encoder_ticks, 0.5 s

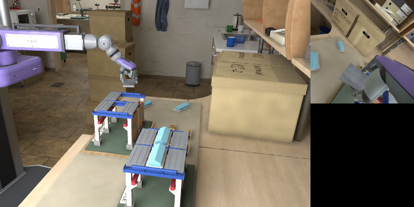R joints -13 90 69 0 -51 0, 696 163 242, 2 1 -100, 97 22 2, 28, tips 15 13 122, 15 79 123, 7 33 70, -8 29 65, -17 31 56. Torso joints 694. Base. Camera 1198 -1077 673, -26 89 -38, 96 29 2
1904,3068,69,2051,1464,2045,28,15,13,122,15,79,123,7,33,70,-8,29,65,-17,31,56,694,0,0,2048

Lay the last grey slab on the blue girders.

2005,3063,119,2081,1472,1997,13,16,28,120,16,63,122,7,33,70,-8,29,63,-16,31,57,695,0,0,2048
